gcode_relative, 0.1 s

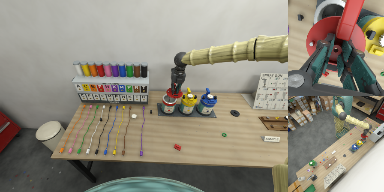R 798 -221 245, -1 0 -100, -4 -100 0, 17. Base. Camera 133 -1 817, 73 0 -68, -1 -100 0

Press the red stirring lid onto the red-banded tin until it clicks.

G91 G1 X9.6 Y4.7 Z-9.8 A0.0 B0.0 C0.0 S0.0
